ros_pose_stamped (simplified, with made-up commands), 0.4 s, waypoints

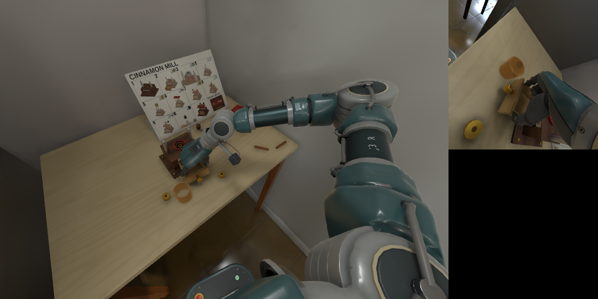R 469 -66 50, 24 3 -97, -12 99 0, 48, tips 15 7 125, 15 96 127, 6 45 63, -10 43 56, -22 41 51. Base. Camera 124 -34 558, 59 -25 -77, -40 -92 0
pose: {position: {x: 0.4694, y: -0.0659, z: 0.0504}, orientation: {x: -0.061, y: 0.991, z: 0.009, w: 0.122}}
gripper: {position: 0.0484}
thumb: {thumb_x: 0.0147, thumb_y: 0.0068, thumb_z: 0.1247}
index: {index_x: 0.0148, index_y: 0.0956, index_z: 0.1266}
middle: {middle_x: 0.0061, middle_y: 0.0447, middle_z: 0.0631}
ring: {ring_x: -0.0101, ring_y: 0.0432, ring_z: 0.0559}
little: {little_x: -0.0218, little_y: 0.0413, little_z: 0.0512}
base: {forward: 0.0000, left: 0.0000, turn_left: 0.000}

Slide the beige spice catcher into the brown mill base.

pose: {position: {x: 0.4785, y: -0.0710, z: 0.0480}, orientation: {x: -0.117, y: 0.982, z: 0.020, w: 0.148}}
gripper: {position: 0.0332}
thumb: {thumb_x: 0.0162, thumb_y: 0.0245, thumb_z: 0.1238}
index: {index_x: 0.0154, index_y: 0.0819, index_z: 0.1282}
middle: {middle_x: 0.0061, middle_y: 0.0442, middle_z: 0.0631}
ring: {ring_x: -0.0104, ring_y: 0.0426, ring_z: 0.0560}
little: {little_x: -0.0213, little_y: 0.0409, little_z: 0.0516}
base: {forward: -0.0001, left: -0.0002, turn_left: 0.000}
